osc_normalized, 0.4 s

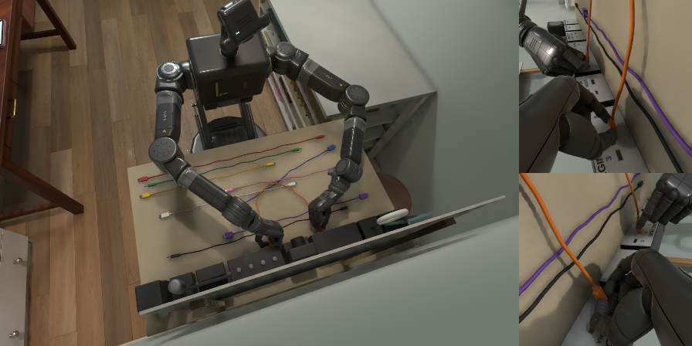R 754 -33 30, 61 -5 -79, -7 99 -11, 2, tips 22 34 106, 18 57 108, 6 45 63, -11 44 56, -22 42 51. L 738 156 38, 77 -10 -63, 12 99 -1, 1, tips 16 -36 123, 15 -61 125, 6 -45 63, -10 -43 56, -22 -42 51. Base. Camera 897 -179 997, -39 18 -90, 30 95 6

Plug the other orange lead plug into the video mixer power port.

[0.015, -0.008, 0.005, 0.002, 0.091, 0.023, 1.00, -0.008, -0.004, 0.000, 0.000, 0.000, 0.000, 0.000, 0.000, 0.000, 0.000, 0.000, 0.000, 0.000, 0.000, 0.000, 0.000, 0.000, 0.000, 0.000, 0.000, 0.000, 0.99, 0.000, 0.000, 0.000, 0.000, 0.000, 0.000, 0.000, 0.000, 0.000, 0.000, 0.000, 0.000, 0.000, 0.000, 0.000, 0.000, 0.000, 0.000]
